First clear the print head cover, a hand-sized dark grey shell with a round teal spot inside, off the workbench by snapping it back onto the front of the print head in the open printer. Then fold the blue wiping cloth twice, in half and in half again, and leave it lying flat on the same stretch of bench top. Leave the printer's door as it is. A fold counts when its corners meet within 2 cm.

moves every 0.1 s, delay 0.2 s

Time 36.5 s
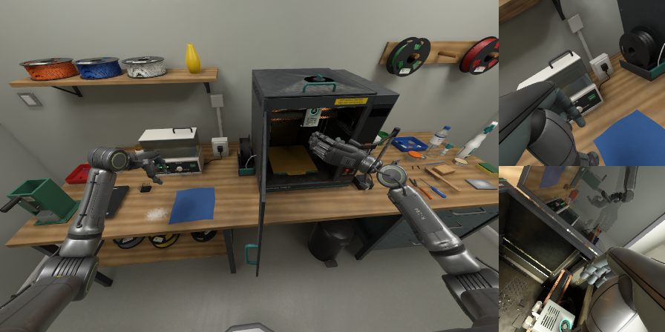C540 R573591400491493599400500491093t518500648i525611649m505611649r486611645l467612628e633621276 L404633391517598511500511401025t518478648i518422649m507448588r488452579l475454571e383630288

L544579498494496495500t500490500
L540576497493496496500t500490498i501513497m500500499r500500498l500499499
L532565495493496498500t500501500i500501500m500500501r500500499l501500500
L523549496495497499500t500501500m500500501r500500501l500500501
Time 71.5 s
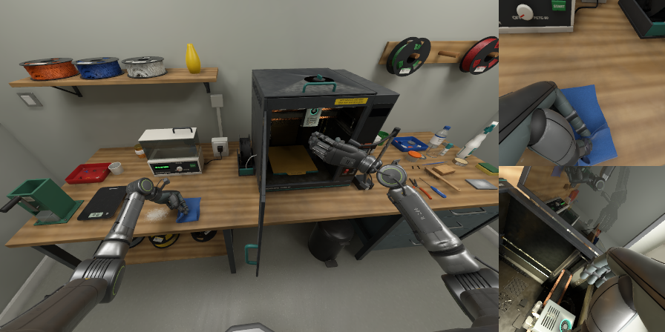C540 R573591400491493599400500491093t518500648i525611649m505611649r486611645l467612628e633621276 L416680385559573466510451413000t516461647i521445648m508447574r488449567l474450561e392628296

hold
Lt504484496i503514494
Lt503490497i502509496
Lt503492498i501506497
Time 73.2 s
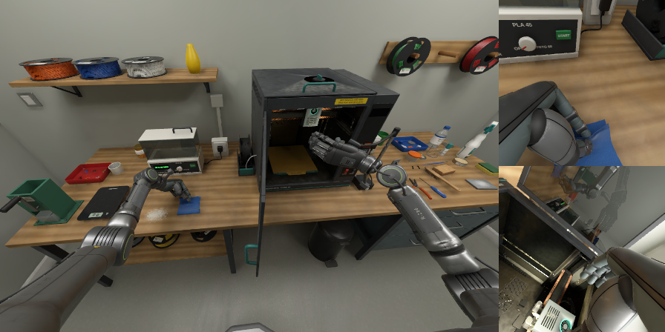C540 R573591400491493599400500491093t518500648i525611649m505611649r486611645l467612628e633621276 L414681404558578476510463407000t516461648i521445648m508447574r488449567l474450561e395617309

Lt503487496i502512495
Lt501493498i499507497
Lt502492498
hold
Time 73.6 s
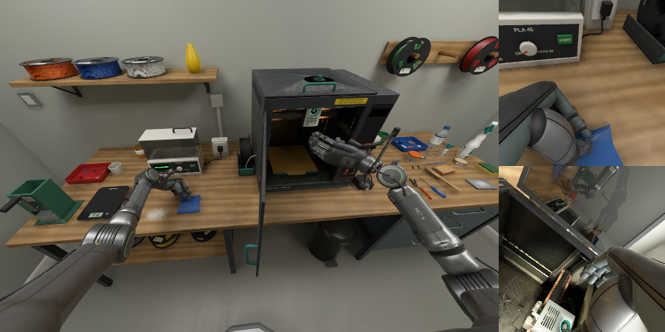C540 R573591400491493599400500491093t518500648i525611649m505611649r486611645l467612628e633621276 L414682406557579478511466407000t516461648i522445648m508447574r488449567l474450561e395617309

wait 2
Lt503492498i501506497
Lt503495499i500499500m500501504r500501502l501501502
Lt502500500i498488502m500502509r500502504l501502506
Lt502503501i498482502m500501508r500503509l500501506
Lt501504501i498482501m499500507r500501506l500501504
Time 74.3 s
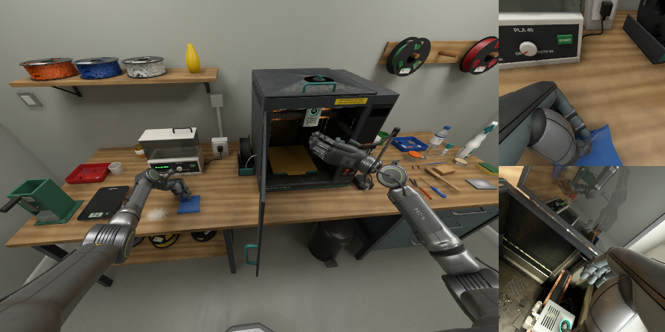C540 R573591400491493599400500491093t518500648i525611649m505611649r486611645l467612628e633621276 L414682406557579478511466407000t516460647i520442648m508447577r488450568l474451562e395617309

Li499490500m499500506r500501503l500500502
Li499497500m500501504r500500502l500500502
Lm500500503r500500502
Lr500500502l500500502
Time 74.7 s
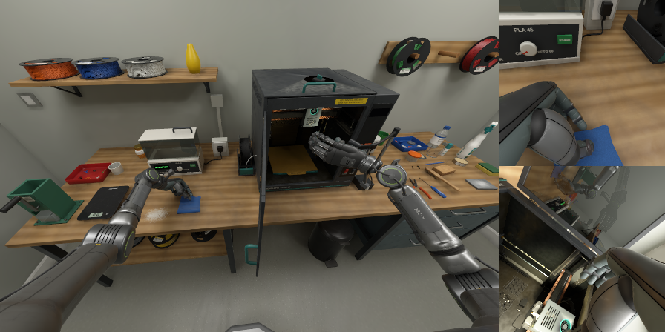C540 R573591400491493599400500491093t518500648i525611649m505611649r486611645l467612628e633621276 L414682406557579478511466407009t518463648i518425649m507448587r488452575l474452567e395617309

Lr500500502
Lr500500502
L499498499l501501501
L499498500
L499497501
L500494501501500500500l501501501
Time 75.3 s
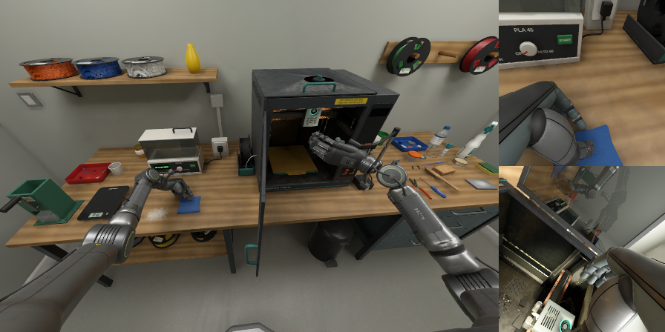C540 R573591400491493599400500491093t518500648i525611649m505611649r486611645l467612628e633621276 L414681406557579478511466407009t518464648i518425650m507448588r488452578l474453570e395617309

L500485501503501501500
L500475500504501503500
L500465500506501504500
L501459500507501505500
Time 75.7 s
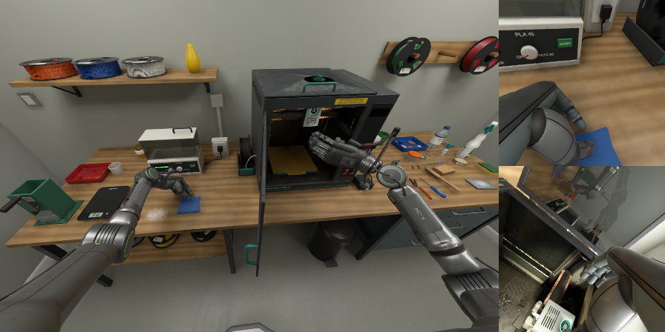C540 R573591400491493599400500491093t518500648i525611649m505611649r486611645l467612628e633621276 L414678406557580479511468406009t518464648i518425650m507448588r488452579l475454571e395618308

L501456500508501505500
L501455500508501505500
L500457500508501505500
L500463499507501504500
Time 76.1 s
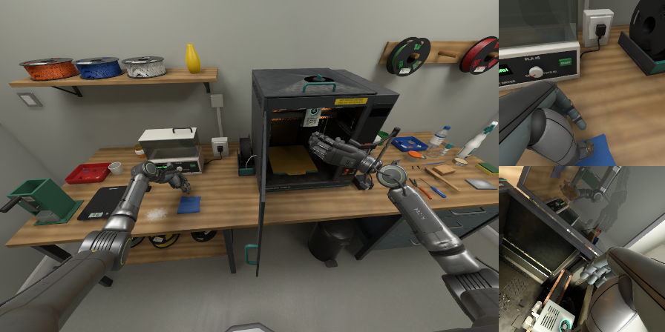C540 R573591400491493599400500491093t518500648i525611649m505611649r486611645l467612628e633621276 L414664407551585487512478403009t518464648i518425650m507448588r488452579l475454571e393621304

L500474499
L500485499
hold
hold
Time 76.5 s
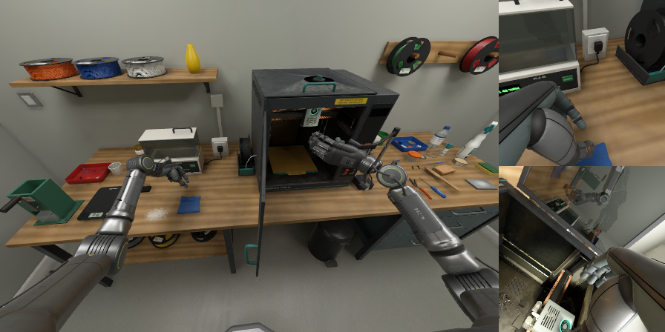C540 R573591400491493599400500491093t518500648i525611649m505611649r486611645l467612628e633621276 L414656408548587491512483402009t518464648i518425650m507448588r488452579l475454571e391622303

hold
hold
hold
hold
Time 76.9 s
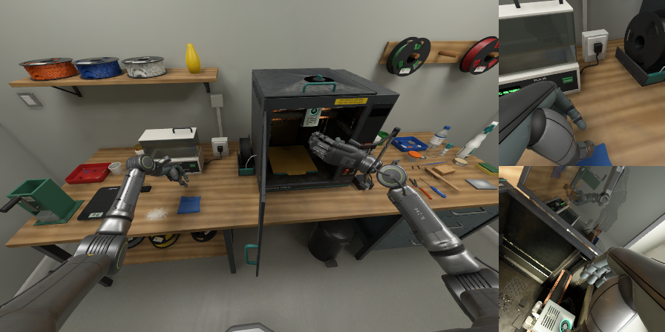C540 R573591400491493599400500491093t518500648i525611649m505611649r486611645l467612628e633621276 L414656408549587490512483402009t518464648i518425650m507448588r488452579l475454571e391622303

hold
hold
hold
hold
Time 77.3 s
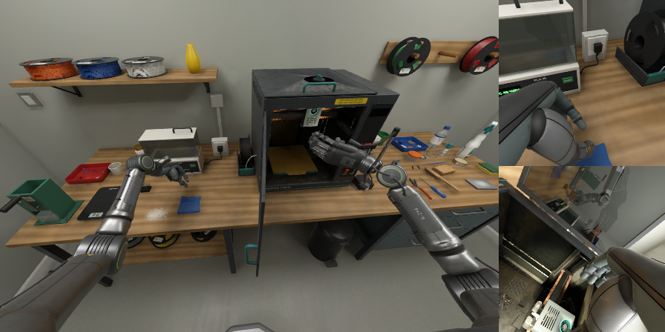C540 R573591400491493599400500491093t518500648i525611649m505611649r486611645l467612628e633621276 L414656408549587490512483402009t518464648i518425650m507448588r488452579l475454571e391622303

done
